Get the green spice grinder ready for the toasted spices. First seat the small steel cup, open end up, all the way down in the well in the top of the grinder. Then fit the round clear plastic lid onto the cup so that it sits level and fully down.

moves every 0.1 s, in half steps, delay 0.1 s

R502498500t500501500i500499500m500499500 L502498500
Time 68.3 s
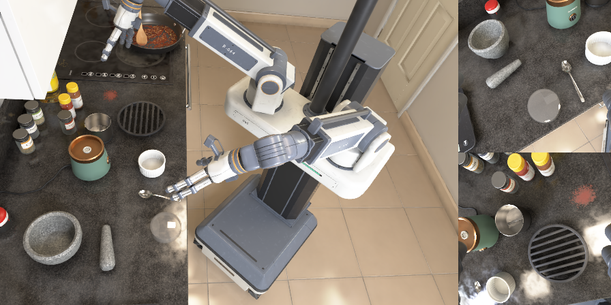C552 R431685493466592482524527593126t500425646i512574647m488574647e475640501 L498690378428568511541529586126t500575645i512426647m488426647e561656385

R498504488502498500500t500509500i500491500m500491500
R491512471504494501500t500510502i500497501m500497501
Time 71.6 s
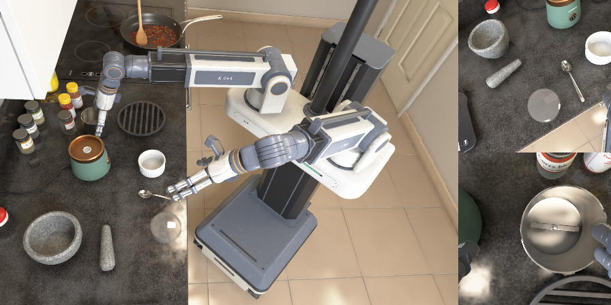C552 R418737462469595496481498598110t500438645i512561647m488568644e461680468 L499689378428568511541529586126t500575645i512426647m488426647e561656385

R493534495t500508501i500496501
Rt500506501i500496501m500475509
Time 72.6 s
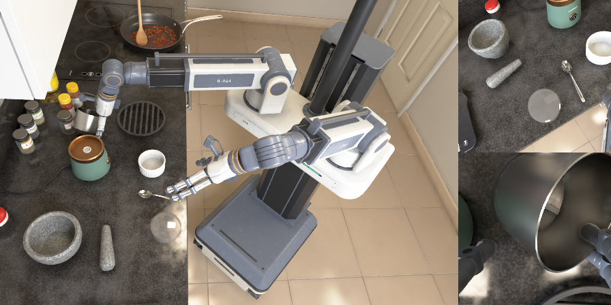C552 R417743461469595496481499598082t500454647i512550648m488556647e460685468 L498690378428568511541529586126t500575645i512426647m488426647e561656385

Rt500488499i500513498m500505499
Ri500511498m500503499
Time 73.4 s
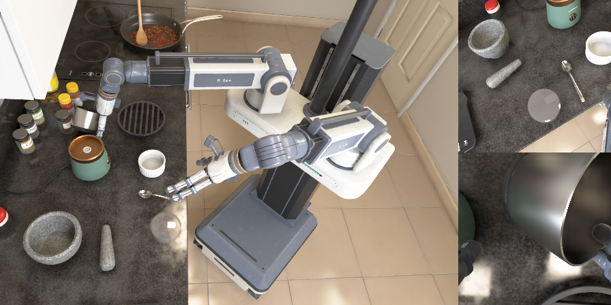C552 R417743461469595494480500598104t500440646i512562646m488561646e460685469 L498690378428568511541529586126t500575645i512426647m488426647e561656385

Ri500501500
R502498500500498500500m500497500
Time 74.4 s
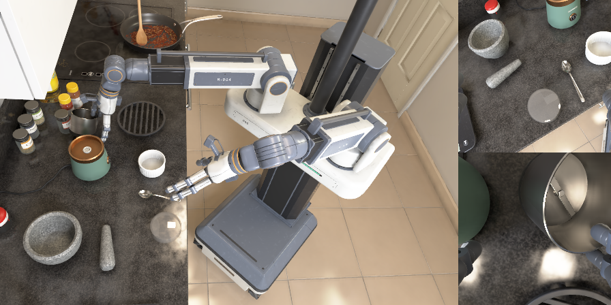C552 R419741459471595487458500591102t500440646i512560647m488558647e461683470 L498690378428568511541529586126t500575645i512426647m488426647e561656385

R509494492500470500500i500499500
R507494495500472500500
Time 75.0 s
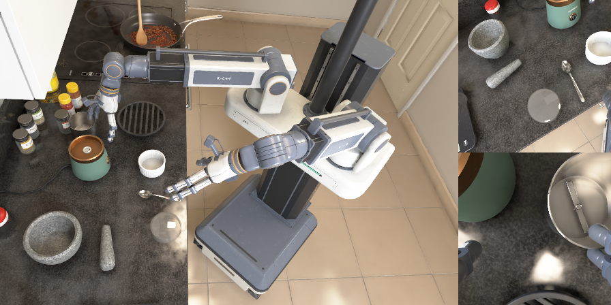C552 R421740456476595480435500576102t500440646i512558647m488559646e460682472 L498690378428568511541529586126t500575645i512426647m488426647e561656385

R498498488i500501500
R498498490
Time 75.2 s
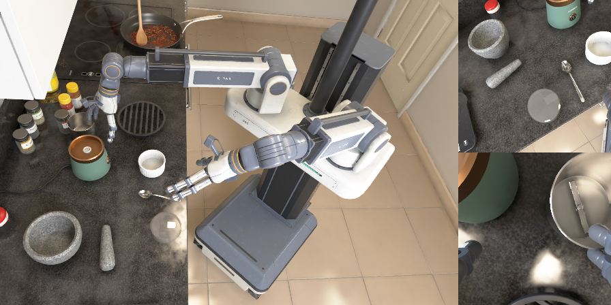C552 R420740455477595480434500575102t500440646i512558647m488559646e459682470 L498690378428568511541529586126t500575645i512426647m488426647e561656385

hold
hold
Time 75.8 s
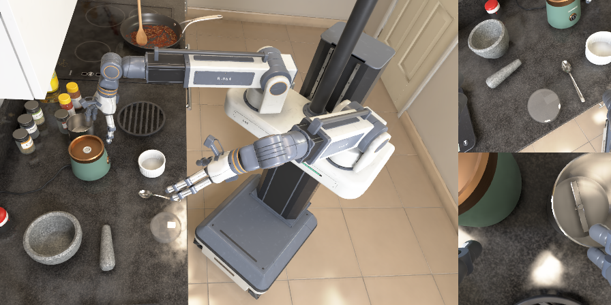C552 R420736454477595480434500575102t500440646i512559647m488559646e459679470 L498690378428568511541529586126t500575645i512426647m488426647e561656385

R503426506500512500500t500497500i500503500m500503500
R493432505500524500500
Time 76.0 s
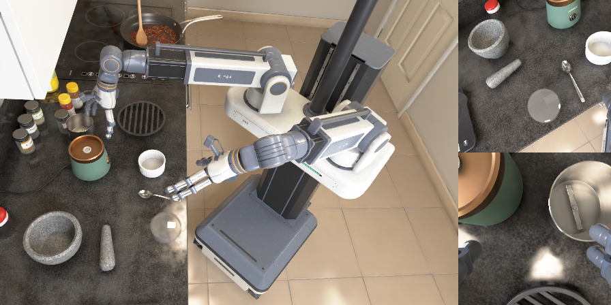C552 R420731454476595480436500577102t500440646i512559647m488559647e459677470 L498690378428568511541529586126t500575645i512426647m488426647e561656385

R483448507498534500500
R471468509498538500500
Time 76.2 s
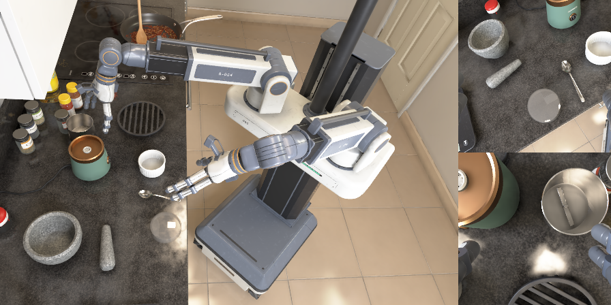C552 R418723455474595483446500584107t500438646i512562647m488562647e459669469 L498690378428568511541529586126t500575645i512426647m488426647e561656385

R465486510500540500500
R459498511500540502500
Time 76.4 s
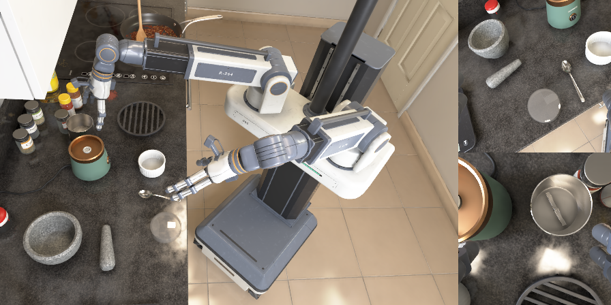C552 R415722456472595487459501591107t500437646i512562647m488562647e456668468 L498690378428568511541529586126t500575645i512426647m488426647e561656385

R459506509500538502500
R461508509500534502500
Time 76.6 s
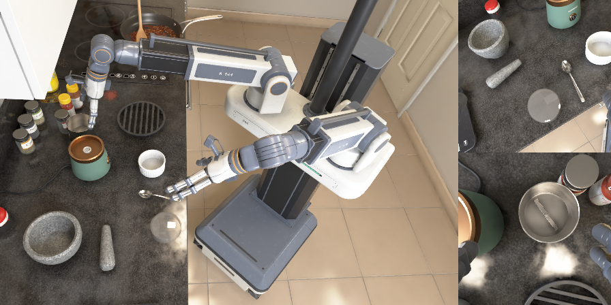C552 R411722457470595490469500595107t500437646i512562647m488562647e455668468 L498690378428568511541529586126t500575645i512426647m488426647e561656385

R467508508500528500500
R481506506500516500500
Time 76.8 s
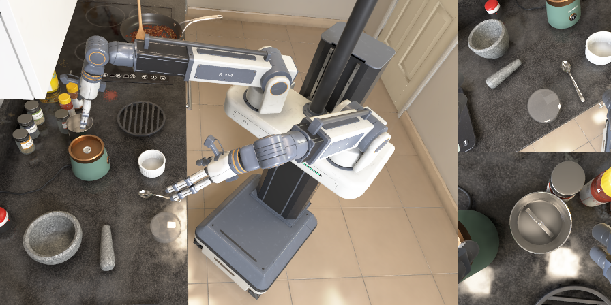C552 R407724458469595494480500598108t500437646i512562647m488562647e452669466 L498690378428568511541529586126t500575645i512426647m488426647e561656385

hold
hold
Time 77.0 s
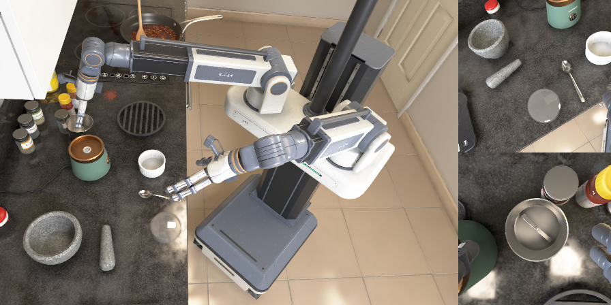C552 R405724459469595495485500599108t500437646i512562647m488562647e449669466 L498690378428568511541529586126t500575645i512426647m488426647e561656385

hold
R498512500
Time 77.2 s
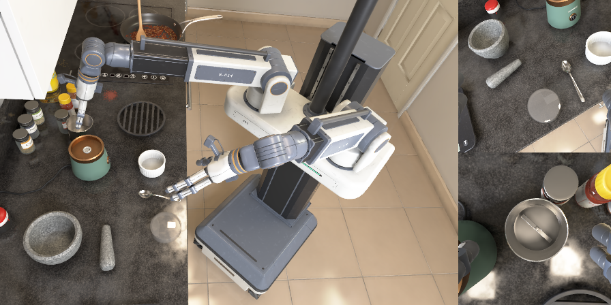C552 R405724459469595495484500599108t500437646i512562647m488562647e449670466 L498690378428568511541529586126t500575645i512426647m488426647e561656385

R494530501
R492548501500500502500
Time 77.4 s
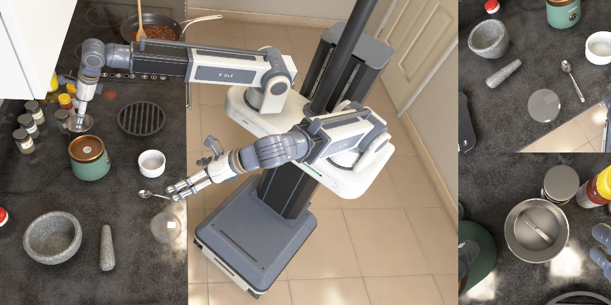C552 R405726459469595495484500599108t500437646i512562647m488562647e449670466 L498690378428568511541529586126t500575645i512426647m488426647e561656385

R492556501
R494556501
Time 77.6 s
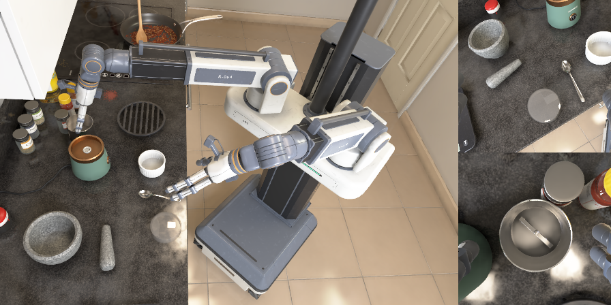C552 R404732459468595495484500599108t500437646i512562647m488562647e448674466 L498690378428568511541529586126t500575645i512426647m488426647e561656385

R494550501t500503500i500497500m500497500
R496540501t500507501i500495501m500495501
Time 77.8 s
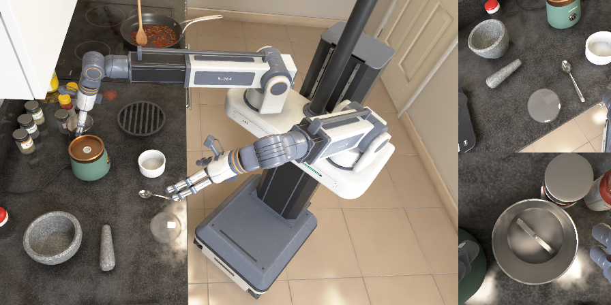C552 R403739459468595495484500599107t500438646i512561647m488562647e447682466 L498690378428568511541529586126t500575645i512426647m488426647e561656385

R498526500t500502500i500498500m500497500
R500512500t500507501i500495501m500494501
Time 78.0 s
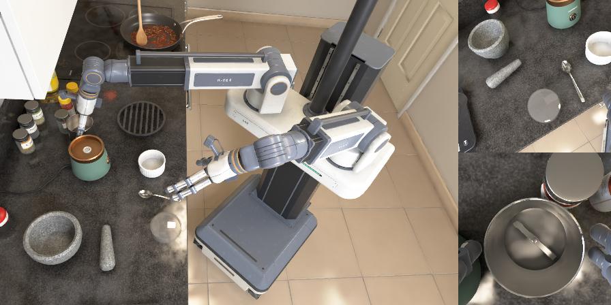C552 R402742459468595495484500599101t500441646i512559647m488559647e447683466 L498690378428568511541529586126t500575645i512426647m488426647e561656385

Rt500498499i500500499m500500499
Rt500505500i500495500m500495500
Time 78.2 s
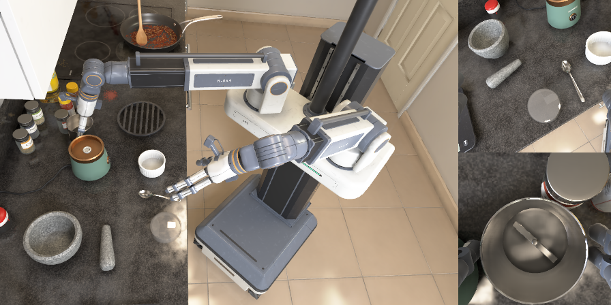C552 R402743459468595495484500599097t500443646i512557647m488557647e447685466 L498690378428568511541529586126t500575645i512426647m488426647e561656385

Rt500497499i500502499m500503499
Rt500502500i500497500m500497500
Rt500503500i500496500m500495500
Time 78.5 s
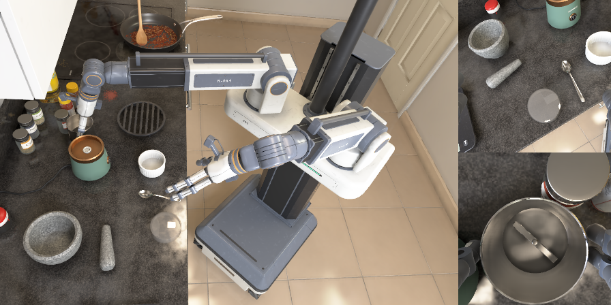C552 R402743459468595495484500599096t500443646i512556647m488556647e447685466 L498690378428568511541529586126t500575645i512426647m488426647e561656385

Rt500504500m500495500
Rt500504500i500495500m500495500
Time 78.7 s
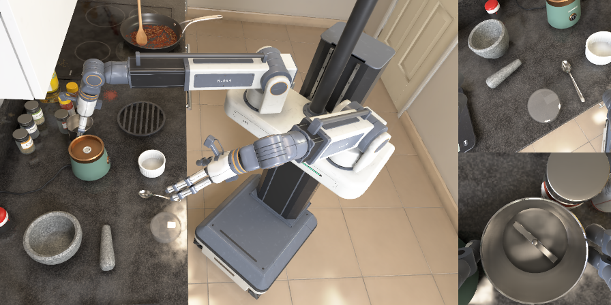C552 R402743459468595495484500599090t500445646i512553647m488552647e447685466 L498690378428568511541529586126t500575645i512426647m488426647e561656385

Ri500496500m500496500
Ri500496500
Rt500502500
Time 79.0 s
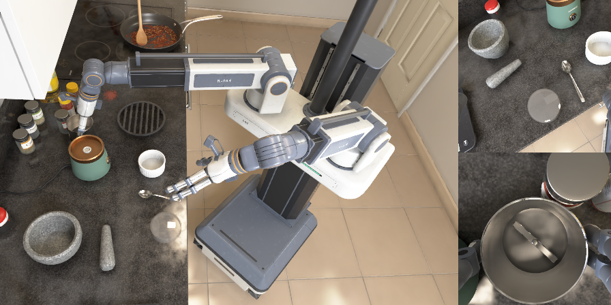C552 R402743459468595495484500599085t500447646i512550647m488550647e447685466 L498690378428568511541529586126t500575645i512426647m488426647e561656385

Rt500503500
Rt500505500i500495500m500495500
Rt500519499i500485499m500484499
R502494500t500531496i500476498m500475498
R504476499t500536494i500472497m500472497
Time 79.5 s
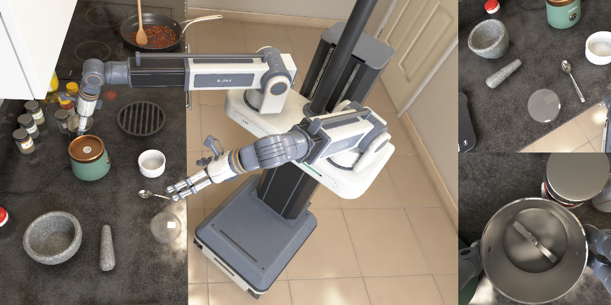C552 R402743459468595495484500599081t500449646i512548647m488548646e447685466 L498690378428568511541529586126t500575645i512426647m488426647e561656385

R508450499500498500500t500538493i500470496m500469496
R513422496500492500500t500539492i500470495m500469495
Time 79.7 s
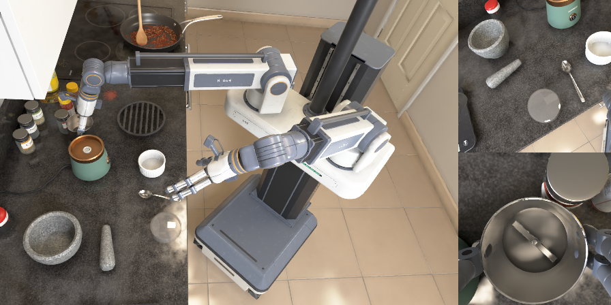C552 R402742459468595495484500599080t500450646i512547647m488547646e447684466 L498690378428568511541529586126t500575645i512426647m488426647e561656385

R519404493500486500500
R525394489500480500500
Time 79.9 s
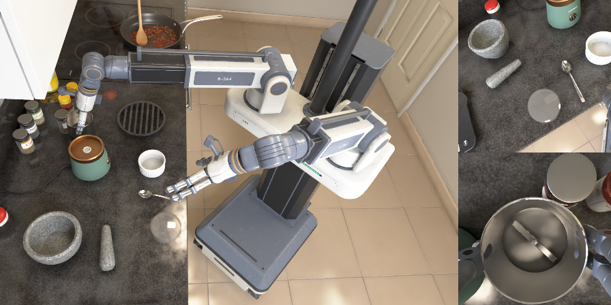C552 R403735458468595494482500598079t500450646i512547647m488547646e448678466 L498690378428568511541529586126t500575645i512426647m488426647e561656385

R532396488500476500500
R549418479500476500500
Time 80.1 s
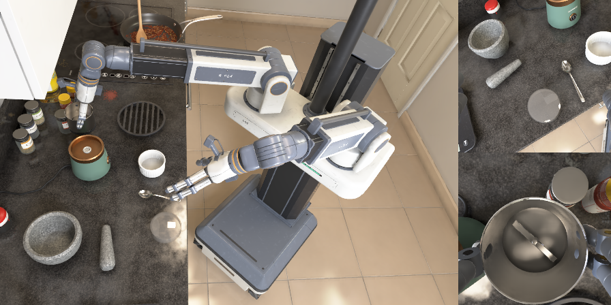C552 R406722457469595492473500596079t500451645i512547647m488547646e451665466 L498690378428568511541529586126t500575645i512426647m488426647e561656385

R566446472500478500500
R564474472500484498500
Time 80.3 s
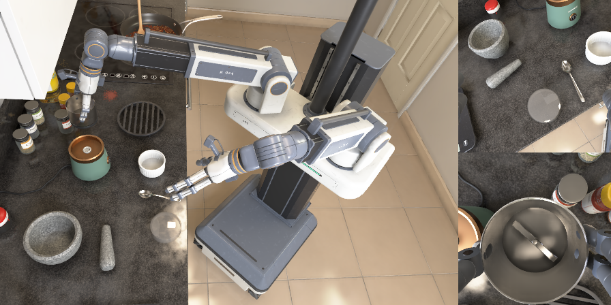C552 R410715455470595490467500594079t500451645i512547647m488547646e453662466 L498690378428568511541529586126t500575645i512426647m488426647e561656385

R549492481500490498500
R526498489
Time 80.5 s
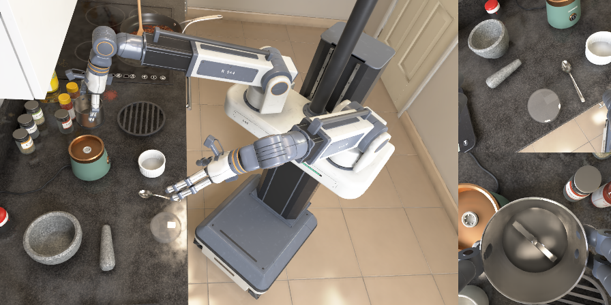C552 R417712452470595488461500592079t500451645i512547647m488547646e459660464 L498690378428568511541529586126t500575645i512426647m488426647e561656385

hold
hold
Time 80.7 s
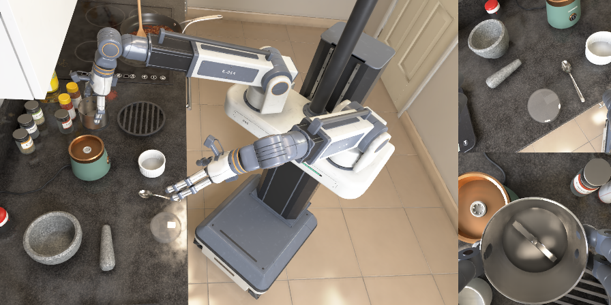C552 R420713451471595487459500591079t500451645i512547647m488547646e462660464 L498690378428568511541529586126t500575645i512426647m488426647e561656385

hold
R495498483502500502500
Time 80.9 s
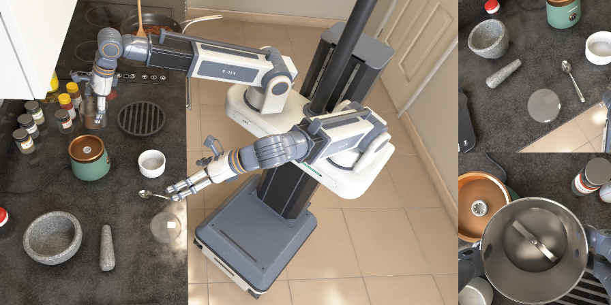C552 R420713451471595487459500591079t500451645i512547647m488547646e462660464 L498690378428568511541529586126t500575645i512426647m488426647e561656385

R487498460507500503500
R478498437511502504500
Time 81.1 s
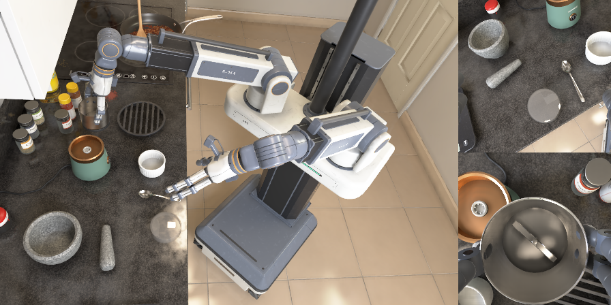C552 R419713450471595487459500591079t500451645i512547647m488547646e461660462 L498690378428568511541529586126t500575645i512426647m488426647e561656385

R478498423511502506500
R488500421511500506500
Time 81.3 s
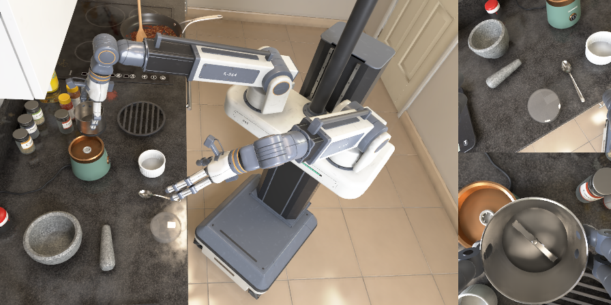C552 R417713444470595491460496592079t500451645i512547647m488547646e459660456 L498690378428568511541529586126t500575645i512426647m488426647e561656385

R503500428509500506500
R512502445
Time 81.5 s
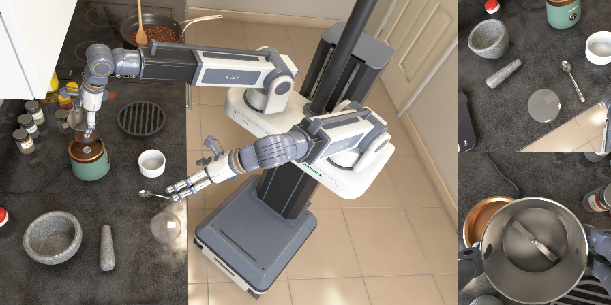C552 R415713435468595495460491591079t500451645i512547647m488547646e458661447 L498690378428568511541529586126t500575645i512426647m488426647e561656385

R514502463502500502500
R511506480502500502500
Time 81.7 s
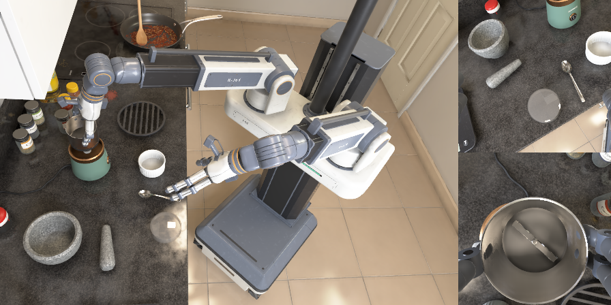C552 R416714429466594498461488591079t500451645i512547647m488547646e459661440 L498690378428568511541529586126t500575645i512426647m488426647e561656385

R510508486502500502500
R508506490
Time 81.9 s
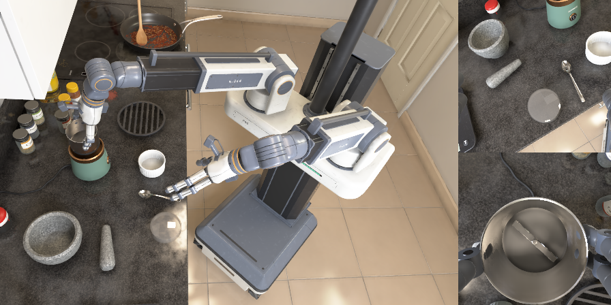C552 R417715427466594499461487591079t500451645i512547647m488547646e460662438 L498690378428568511541529586126t500575645i512426647m488426647e561656385

R506500491
R505500493
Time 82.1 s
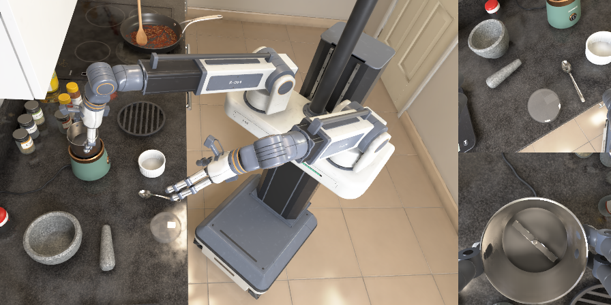C552 R418716426466594499461486591079t500451645i512547647m488547646e461663436 L498690378428568511541529586126t500575645i512426647m488426647e561656385

R505500495
R504504499498500498500
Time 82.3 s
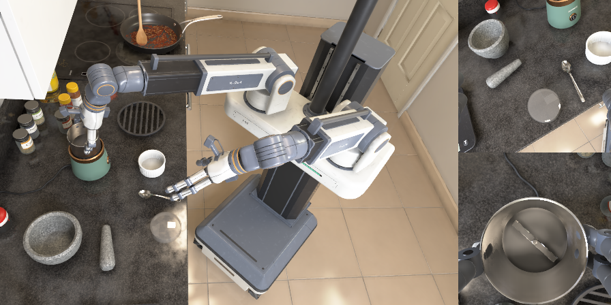C552 R418716425466594499461486591079t500451645i512547647m488547646e461663436 L498690378428568511541529586126t500575645i512426647m488426647e561656385

R500506502495500497500
R499508506491500496500
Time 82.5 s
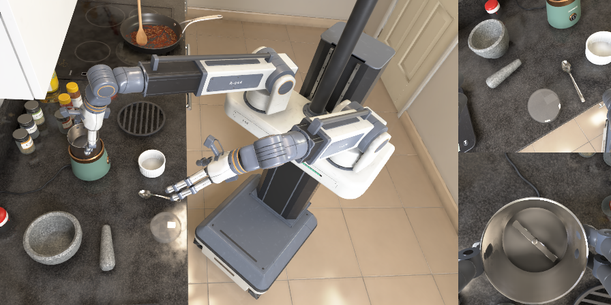C552 R418717425466594498461488591079t500451645i512547647m488547646e461664436 L498690378428568511541529586126t500575645i512426647m488426647e561656385

R499508508487500496500
R500510510487500496500
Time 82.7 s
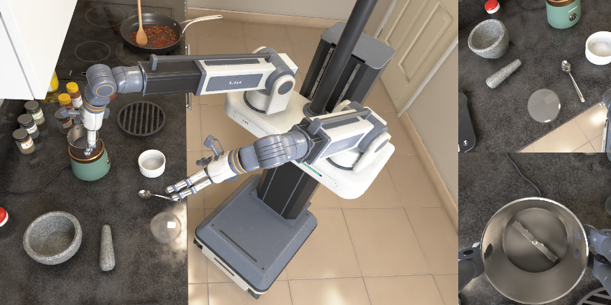C552 R418718425467594496461490591079t500451645i512547647m488547646e460664437 L498690378428568511541529586126t500575645i512426647m488426647e561656385

R498510511489500496500
R499506508491500496500
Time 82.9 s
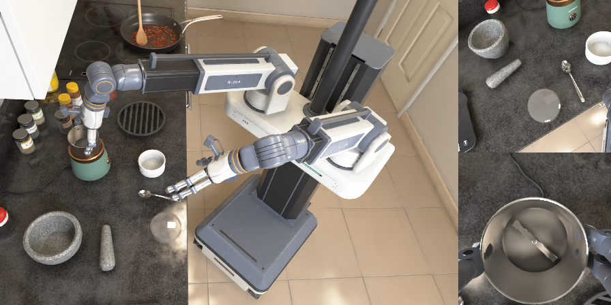C552 R418719426469595492460495592079t500451645i512547647m488547646e460665440 L498690378428568511541529586126t500575645i512426647m488426647e561656385

R499504506493500497500
R500504502
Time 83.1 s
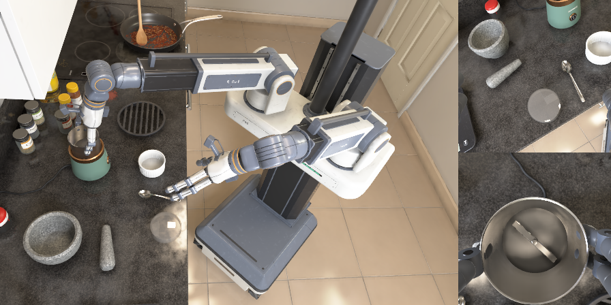C552 R417720426470595488460499592079t500451645i512547647m488547646e459666443 L498690378428568511541529586126t500575645i512426647m488426647e561656385

hold
hold
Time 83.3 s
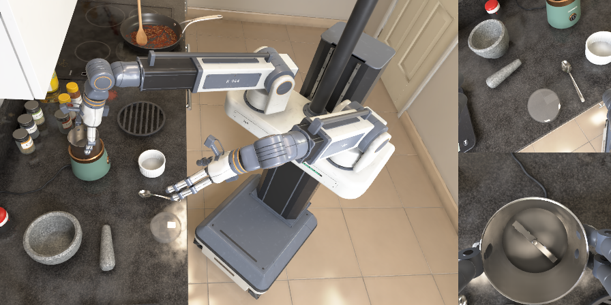C552 R417720427471595487460500592079t500451645i512547647m488547646e458666443 L498689378428568511541529586126t500575645i512426647m488426647e561656385

R500498500500500500500
hold
hold
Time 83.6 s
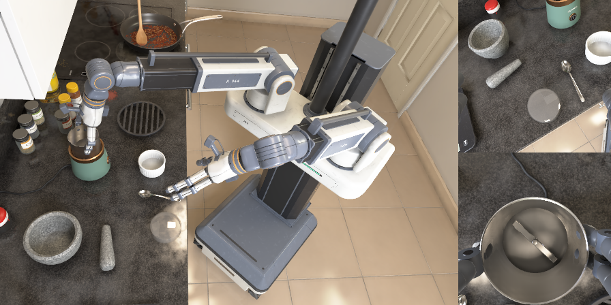C552 R417720427471595487460500592079t500451645i512547647m488547646e458666443 L498690378428568511541529586126t500575645i512426647m488426647e561656385

R502498502
R502496500
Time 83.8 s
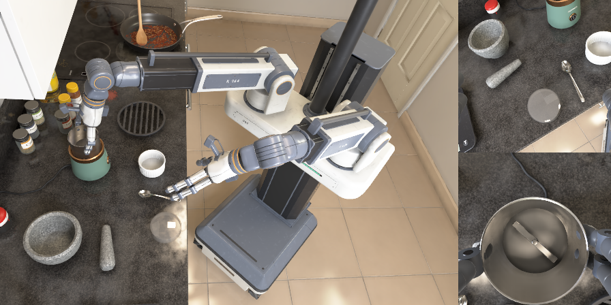C552 R417720427471595487460500592079t500451645i512547647m488547646e458666443 L498690378428568511541529586126t500575645i512426647m488426647e561656385

hold
hold
hold
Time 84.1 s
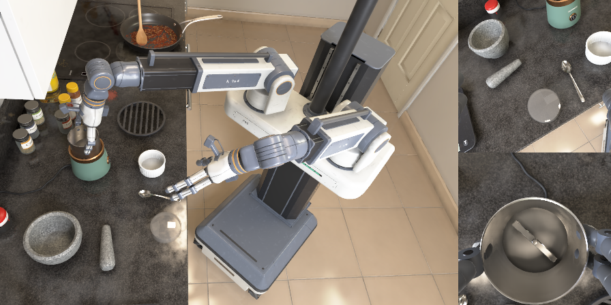C552 R417720426471595487460500592079t500451645i512547647m488547646e458666443 L498690378428568511541529586126t500575645i512426647m488426647e561656385

hold
R502498502t500520498i500484499m500484499 L510498486500498500500
R505496503t500499500i500500501m500500501 L520498466500494500500
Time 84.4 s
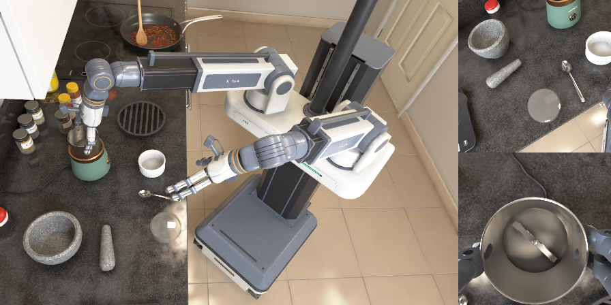C552 R417720426471595487460500592079t500451645i512547647m488547646e458666443 L498690378428568511541529586126t500575645i512426647m488426647e561656385

R518486507t500499500i500502500m500502500 L531498448500490500500
R533470514t500498500i500503500m500503500 L537498436500486500500
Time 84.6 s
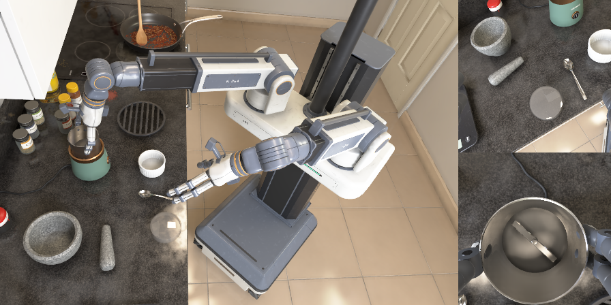C552 R417720427471595487460500592081t500450645i512548647m488547647e458666443 L500690374428568510540529587126t500575645i512426647m488426647e563656383

R556450518502496500500t500497500i500503500m500503500 L542496429500484500500
R574442513502492500500t500493500i500507500m500507500 L546496429500480500500
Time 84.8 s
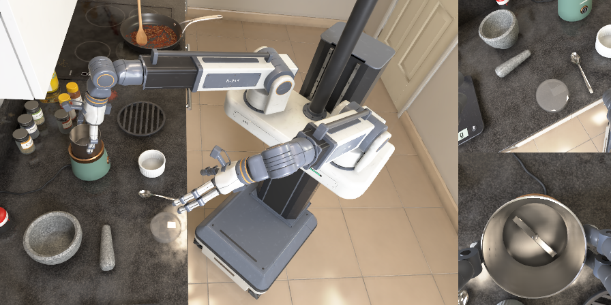C552 R420717428471595487460500592084t500448645i512550647m488549647e461664445 L503690368427568507536529589126t500575645i512426647m488426647e566656380

R587458486500488500500t500486500i500515500m500515500 L550498428500478500500
R590484457500484498500t500487500i500514500m500515500 L550498430498478500500
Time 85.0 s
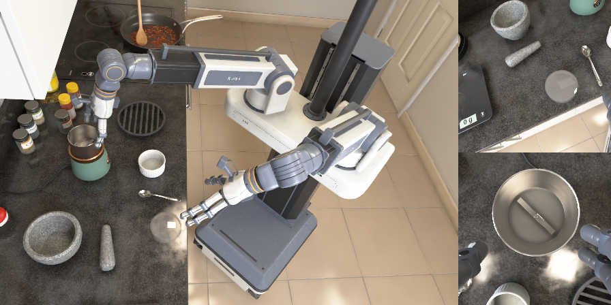C552 R427712429471595487458500591089t500446645i512552647m488551647e468660446 L508689360427568502530529591126t500575645i512426647m488426647e569656376

R586510434500478498500 L553498432498480500500
R578526423500476498500 L555498433500480500500
